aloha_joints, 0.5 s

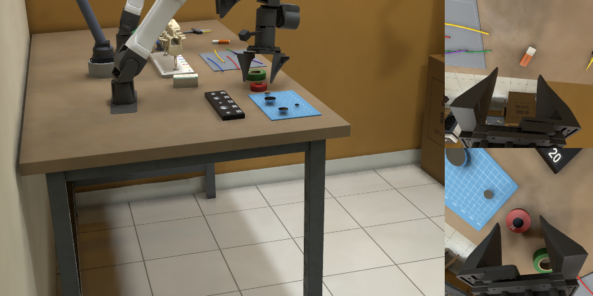R joints 14 40 76 75 101 -47, 431 -274 33, -11 -23 -97, -89 46 -1, 75. L joints 1 23 77 78 91 2, 396 295 117, 2 1 -100, -3 100 1, 75. Camera 125 -2072 548, 10 92 -37, 99 -12 -3
[0.014, 0.403, 1.352, 1.367, 1.582, 0.040, 1.00, 0.246, 0.690, 1.319, 1.303, 1.766, -0.825, 1.00]

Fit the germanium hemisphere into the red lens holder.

[0.014, 0.403, 1.352, 1.367, 1.582, 0.040, 1.00, 0.161, 0.515, 1.303, 1.390, 1.679, -0.921, 1.00]
